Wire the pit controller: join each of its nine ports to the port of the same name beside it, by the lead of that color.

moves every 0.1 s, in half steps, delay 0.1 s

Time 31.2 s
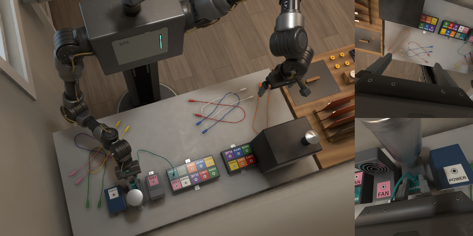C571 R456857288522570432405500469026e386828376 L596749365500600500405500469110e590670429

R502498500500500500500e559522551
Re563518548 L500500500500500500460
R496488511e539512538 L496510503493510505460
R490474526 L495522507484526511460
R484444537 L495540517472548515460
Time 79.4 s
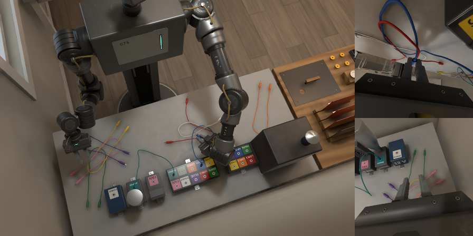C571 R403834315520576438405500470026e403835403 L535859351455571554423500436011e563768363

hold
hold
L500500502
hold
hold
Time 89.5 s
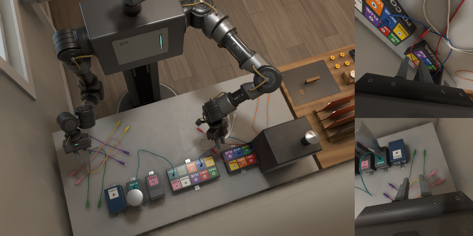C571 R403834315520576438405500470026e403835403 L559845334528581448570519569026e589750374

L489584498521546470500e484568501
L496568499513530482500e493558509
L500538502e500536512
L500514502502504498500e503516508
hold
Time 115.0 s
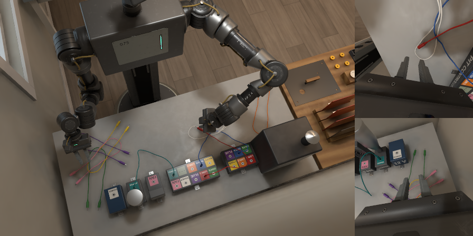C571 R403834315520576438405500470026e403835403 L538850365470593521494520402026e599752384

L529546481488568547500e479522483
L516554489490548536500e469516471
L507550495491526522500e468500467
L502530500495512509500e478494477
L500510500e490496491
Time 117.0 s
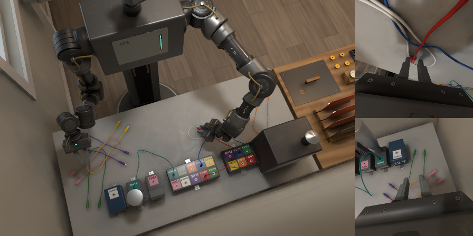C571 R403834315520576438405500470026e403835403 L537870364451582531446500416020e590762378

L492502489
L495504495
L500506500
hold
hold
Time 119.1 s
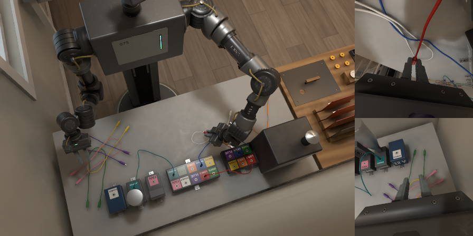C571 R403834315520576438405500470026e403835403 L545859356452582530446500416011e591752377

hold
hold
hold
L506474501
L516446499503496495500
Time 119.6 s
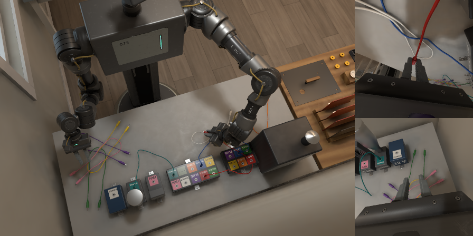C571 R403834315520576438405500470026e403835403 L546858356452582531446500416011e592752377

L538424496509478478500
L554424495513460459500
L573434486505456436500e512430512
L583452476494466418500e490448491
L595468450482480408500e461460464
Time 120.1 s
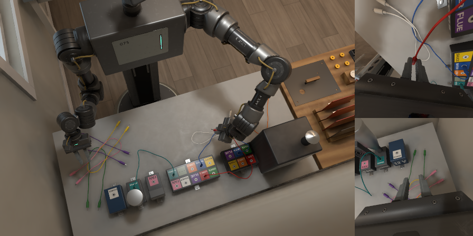C571 R403834315520576438405500470026e403835403 L560842353480595523476518405011e596735380

L605478426476492405500
L612486408472502407500
L615490400470508408500
L616494395469512410500
L609502401469514414500
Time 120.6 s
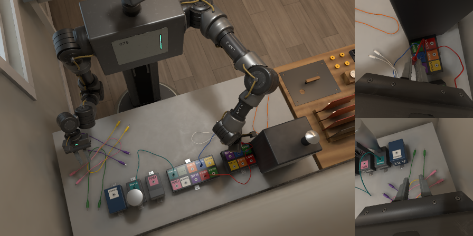C571 R403834315520576438405500470026e403834403 L588838332554584500488508401011e574735364

L581534426476512431500e414610462
L547568454484510452500e445638487
L521578480491506473500e473626507
L507566495496504487500e482592511
L502548502497502494500e488560510
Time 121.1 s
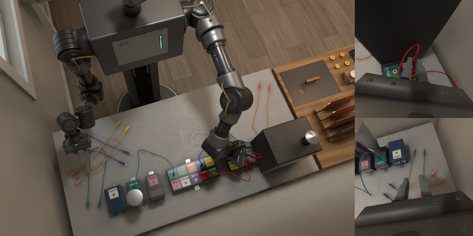C571 R403834315520576439405500470026e403835403 L600850320580558487483501401011e561761360

L498536502e495540509
L498520500
hold
hold
hold
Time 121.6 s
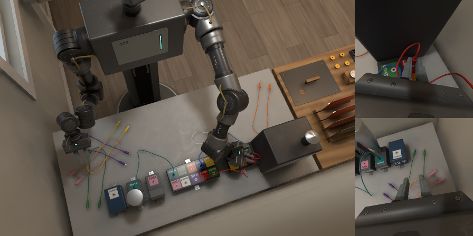C571 R403834315520576438405500470026e403835403 L599855321581557486483500401011e561767362

hold
hold
L500510500
L500518500e501518506
L500524500e499526508
L500526500e499526508
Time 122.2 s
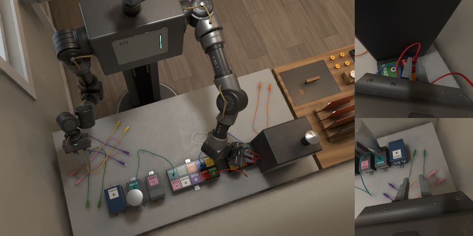C571 R403834315520576438405501470026e403835403 L599856321581556486483500401011e560769362

L500530500
L500532500
hold
hold
hold
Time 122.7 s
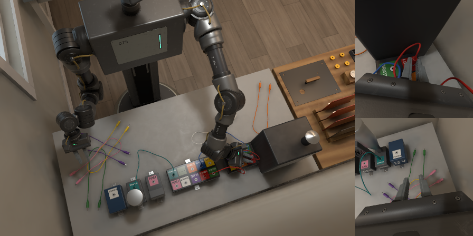C571 R402834315520576438405501470026e403835403 L599857321582555486483500401011e559772363

L500510500
L500498500
L500496500
hold
hold
L500498500500500498510
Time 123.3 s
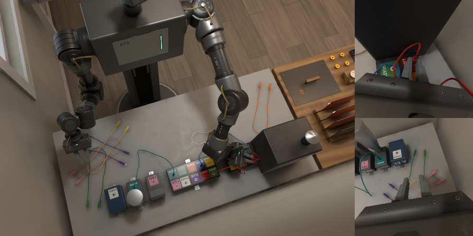C571 R403834315520576438405500470026e403835403 L599857321581558486483500401011e561769363

L500498500500500498515
hold
hold
hold
L496498501
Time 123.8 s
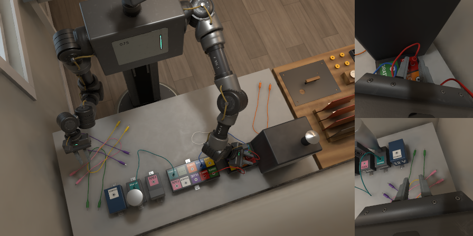C571 R403834315520576438405500470026e403835403 L599857320581557486483500401026e561770363

L478484504
L459464507498498502500
L441428508491490506500e481430473
L437404513479478508500e463392462
L453412524461456511500e458396465
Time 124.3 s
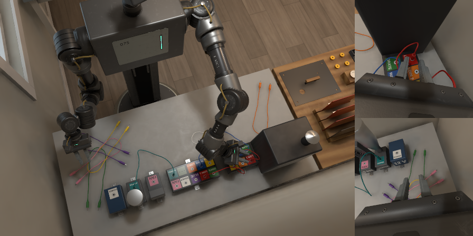C571 R403834315520576438405500470026e403835403 L589845322580559487489493401026e557757358

L472446537447436513500e475426482
L487484545438426515500e491460493
L495506545437422513500e506488501
L500516547437420509500e511496504
L500514547438420506500e515500504
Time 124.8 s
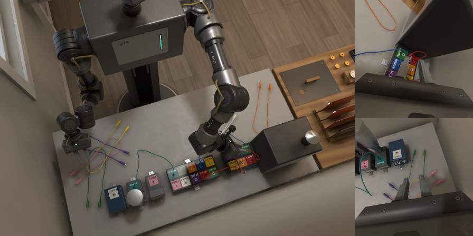C571 R403834315520576438405500470026e403835403 L585839331577564502542453422026e555747356

L496512549440418502500e517500505
L496512549441418500500e519504505
L498514551442416495500e519502507
L500514551444416491500e519504507
L501514553447416489500e519504507
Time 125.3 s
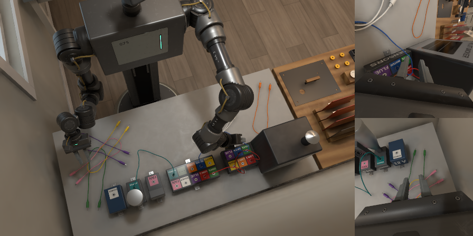C571 R403834315520576438405500470026e403835403 L585843345568570521571429506026e560747358

L499514553449414486500e509488503
L497512553450412482500e509492503
L497512553452412478500e515500506
L497514555453412475500e522504509
L497516557455412473500e531510513
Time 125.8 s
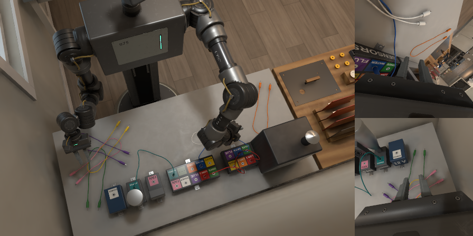C571 R403834315520576438405501470026e403835403 L585846356559572536534438571026e563746359

L495514556460414468500e525510514
L494514558462414466500e524512512
L493514554465414463500e527516516
L493518554467412461500e534526521
L494532546471416460500e516532513
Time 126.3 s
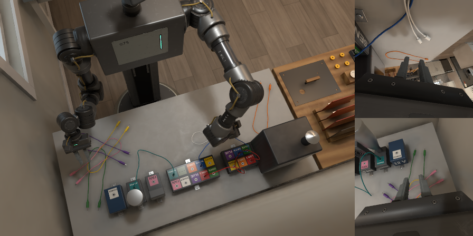C571 R403834315520576438405501470026e403835403 L583850372545572553450472582026e572751363

L495546533473422460500e501542506
L495554519480438467500
L495548507488458476500
L496528501494478487500
hold
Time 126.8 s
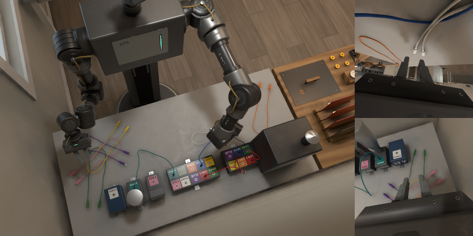C571 R403834315520576438405500470026e403835403 L582861377536570561414500551026e570761364

hold
hold
L509520515500498500500
L515540526
L515548530500498500500
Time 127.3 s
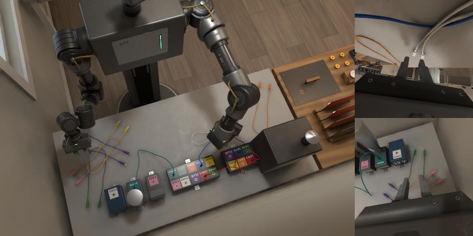C571 R403834315520576438405501470026e403835403 L583865379536570561413500550026e571764366

L512538520
L506524511
hold
L500508502500500500474
hold
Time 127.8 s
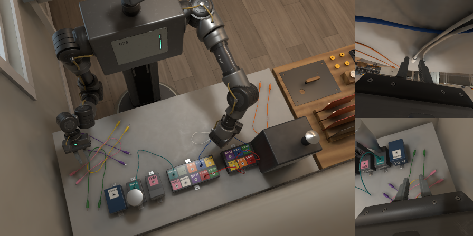C571 R402834315520576438405501470026e403835403 L585869381535570562413500549025e572768367

hold
hold
hold
hold
hold
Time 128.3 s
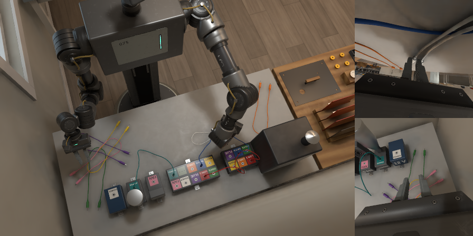C571 R403834315520576438405501470026e403835403 L585869381535570562413500549011e571768367

hold
hold
hold
hold
L503482506498500500500
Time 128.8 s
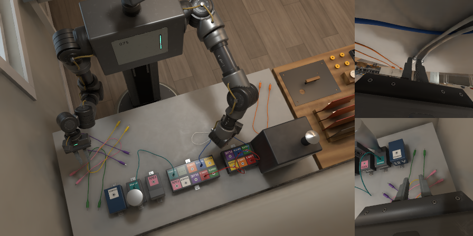C571 R403834315520576438405501470026e403835403 L585869381535570562413500549011e571768367

L503456508
L505424507e539426504
L503408508498498500500
L503396508496498499500
L504394510494500499500e536396510
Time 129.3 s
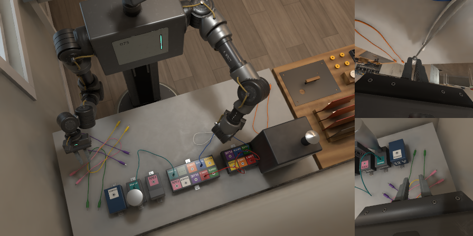C571 R403834315520576438405500470026e403835403 L586852383535572560413502549011e581751369

L506390511494500499500e527386514
L506384513494498499500e530380523
L506380513492498499500e523376531
L507376515490498500500e521374541
L507376515490498500500e521380551
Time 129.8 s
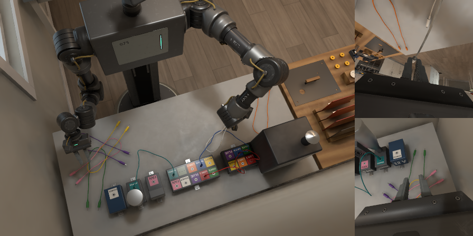C571 R403834315520576438405500470026e403835403 L587826386535576554413506549011e587728373

L505378515490498500500e512382557
L506376513490498500500e498376561
L507376515490498500500e496382570
L507378515489498498500
L506384513489498498500e491404579
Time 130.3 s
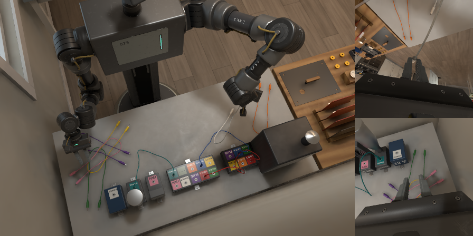C571 R403834315520576438405500470026e403835403 L589792390535582546412511546011e590692393

L506406509492498499500e483420566
L503432508496498501500e484444547
L501464504
hold
hold
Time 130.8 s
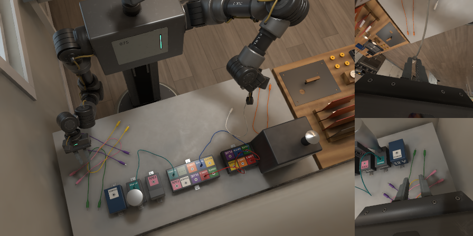C571 R403834315520576438405500470026e403835403 L589777392534583543412513545011e588680403

hold
hold
hold
hold
hold
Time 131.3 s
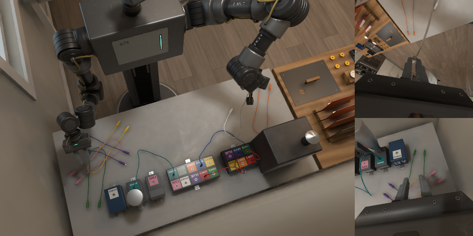C571 R403834315520576438405500470026e403835403 L589777391534583543412513545011e587680403

hold
hold
hold
hold
hold
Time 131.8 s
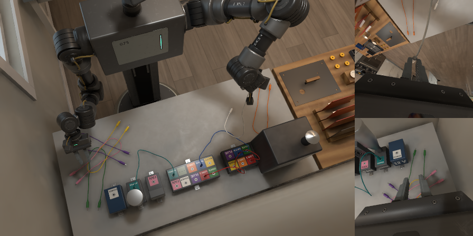C571 R403834315520576438405500470026e403835403 L589777391534583543412513545011e587680403

hold
hold
hold
hold
hold
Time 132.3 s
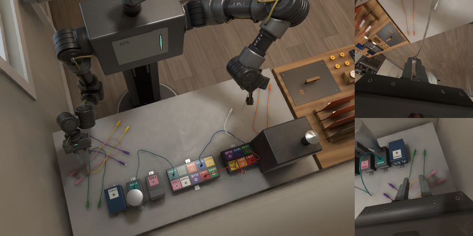C571 R403834315520576438405500470026e403835403 L589777391534583543412513545011e587680403

hold
hold
L483510485494500499500
L460520466490498500500
L432534445482498501500
L409546428478496500500e461516438
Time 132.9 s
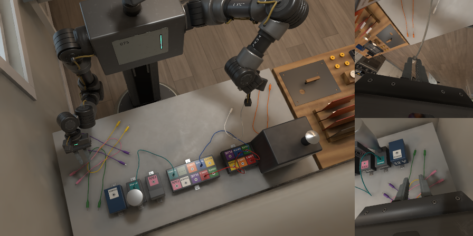C571 R403834315520576438405500470026e403835403 L584780387534585540411516543011e585681398

L397554418474496500500e451522427
L393554417472494503500e447526426
L392556415470494503500e445532426
L393556417470494503500e439536427
L396556414470494505500e433542430
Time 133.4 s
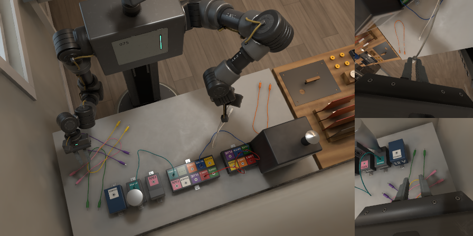C571 R403834315520576438405500470026e403835403 L562791369533591523410524536011e574686383

L398556410468494505500e438546435
L405560404465494506500e455566437
L412564399461494509500
L425568391455492512500
L436570383451490512500e479588457
